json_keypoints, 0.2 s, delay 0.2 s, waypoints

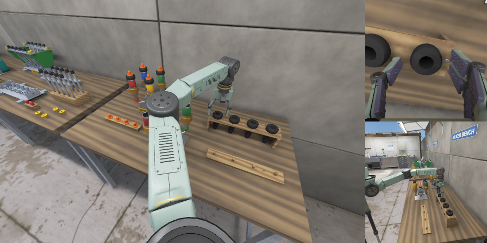R 855 -97 127, 0 0 -100, 9 100 0, 78. Base. Head 8 42. Camera 239 12 593, 74 10 -67, 14 -99 0
{"arm": {"points": [854.3, -97.5, 247.1, 850.3, -145.8, 126.9, 858.8, -48.5, 127.2]}, "base": [0.0, 0.0, 0.000], "head": [0.139, 0.732]}

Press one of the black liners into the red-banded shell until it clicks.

{"arm": {"points": [853.7, -97.1, 235.1, 850.7, -145.8, 115.1, 858.3, -48.5, 115.1]}, "base": [-0.3, 0.3, -0.001]}
